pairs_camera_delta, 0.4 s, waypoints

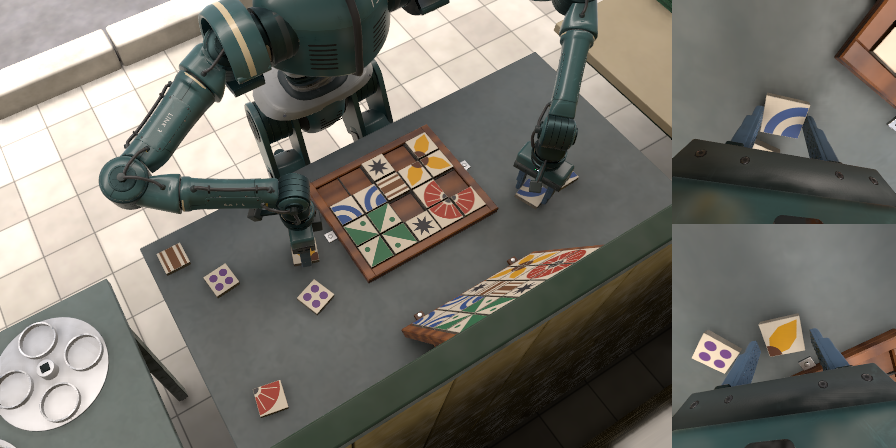R -70 47 1345, 4 50 87, -19 -85 49, 70. L 444 -75 1409, 5 50 87, -77 -53 35, 55. Base. Camera 1220, -3 -50 -87

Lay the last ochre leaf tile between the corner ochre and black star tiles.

R: position x=+1 y=+7 z=+12 rotation rx=+0.0 ry=+0.0 rz=+0.5 | L: position x=+0 y=+0 z=+0 grip=-7 | base forward=+0 left=+0 turn_left=+0.0
